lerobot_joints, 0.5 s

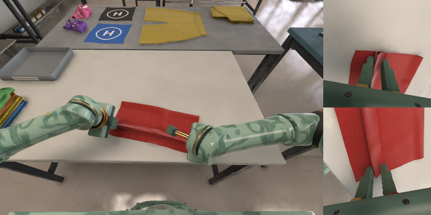R joints 67 33 -95 134 78 -126 65, 357 -116 24, 38 -7 -92, 91 -18 38, 16. L joints 46 49 -61 127 69 -101 -2, 434 190 24, 36 -8 -93, 91 -17 37, 16. Torso joints 290. Base. Head 0 54. Camera 159 0 516, 59 0 -81, 0 -100 0
{"right_j1.pos": 66.8, "right_j2.pos": 33.2, "right_j3.pos": -94.7, "right_j4.pos": 134.2, "right_j5.pos": 78.3, "right_j6.pos": -126.4, "right_j7.pos": 64.5, "right_grip.pos": 15, "left_j1.pos": 46.3, "left_j2.pos": 49.3, "left_j3.pos": -61.4, "left_j4.pos": 127.1, "left_j5.pos": 69.0, "left_j6.pos": -101.5, "left_j7.pos": -2.4, "left_grip.pos": 14, "t1.pos": 290.0, "forward.pos": 0.0, "left.pos": 0.0, "turn_left.pos": 0.0, "pan.pos": -0.1, "tilt.pos": 54.0}

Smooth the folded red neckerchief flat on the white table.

{"right_j1.pos": 67.0, "right_j2.pos": 34.1, "right_j3.pos": -92.4, "right_j4.pos": 133.2, "right_j5.pos": 83.1, "right_j6.pos": -122.6, "right_j7.pos": 61.1, "right_grip.pos": 15, "left_j1.pos": 49.3, "left_j2.pos": 48.2, "left_j3.pos": -62.4, "left_j4.pos": 125.4, "left_j5.pos": 78.3, "left_j6.pos": -107.1, "left_j7.pos": -0.3, "left_grip.pos": 14, "t1.pos": 290.0, "forward.pos": -0.1, "left.pos": 0.0, "turn_left.pos": 0.0, "pan.pos": -0.1, "tilt.pos": 54.0}
